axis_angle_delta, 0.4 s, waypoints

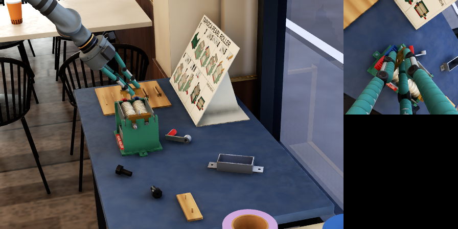R 585 183 159, 60 1 -80, 80 0 60, 20. Base. Camera 317 -1519 880, 21 88 -43, 97 -24 -4

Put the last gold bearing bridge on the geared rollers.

position: 0.0 0.0 -0.9; gripper: 1.5
base: 0.0 0.0 0.0
